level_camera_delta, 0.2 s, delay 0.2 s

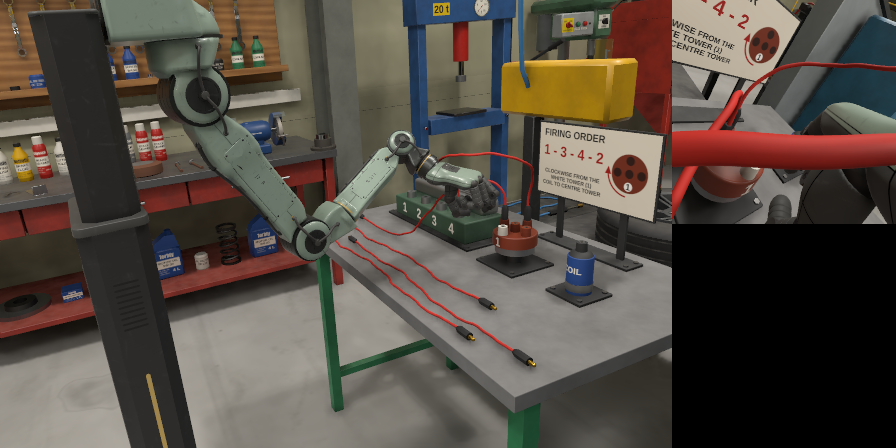R 324 425 1226, 31 95 -7, 80 -30 -52, 15, tips 22 32 129, 23 80 131, 8 52 89, -13 48 79. Base. Camera 575, -3 32 95, 100 8 0

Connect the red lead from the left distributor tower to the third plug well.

R471511484472481506501t500500500i500500500m500500500r500500500 B500500500
